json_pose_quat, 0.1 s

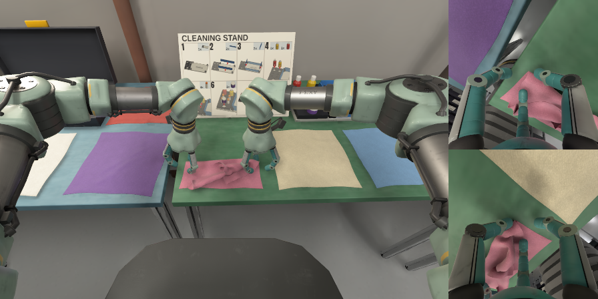R 502 -108 17, -8 -10 -99, -99 -11 9, 43, tips 0 -29 147, 25 15 147, -25 15 147. L 507 123 17, -4 11 -99, 91 -41 -9, 43, tips 0 29 146, 26 -15 146, -25 -15 146. Base. Head 0 48. Camera 105 0 534, 67 0 -75, 0 -100 0
{"right": {"position": [0.502, -0.108, 0.017], "rotation": [0.061, 0.744, -0.665, 0.003], "gripper": 0.043, "thumb": [0.000, -0.029, 0.147], "index": [0.025, 0.015, 0.147], "middle": [-0.025, 0.015, 0.147]}, "left": {"position": [0.507, 0.123, 0.017], "rotation": [0.060, -0.838, -0.541, -0.013], "gripper": 0.043, "thumb": [0.000, 0.029, 0.146], "index": [0.026, -0.015, 0.146], "middle": [-0.025, -0.015, 0.146]}, "base": [0.000, 0.000, 0.000], "head": [-0.001, 0.838]}

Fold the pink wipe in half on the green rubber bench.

{"right": {"position": [0.502, -0.108, 0.015], "rotation": [0.064, 0.745, -0.664, 0.002], "gripper": 0.032, "thumb": [0.000, -0.024, 0.147], "index": [0.021, 0.012, 0.146], "middle": [-0.022, 0.012, 0.147]}, "left": {"position": [0.507, 0.122, 0.014], "rotation": [0.062, -0.839, -0.541, -0.012], "gripper": 0.034, "thumb": [0.000, 0.025, 0.147], "index": [0.023, -0.013, 0.147], "middle": [-0.021, -0.012, 0.147]}, "head": [0.000, 0.838]}
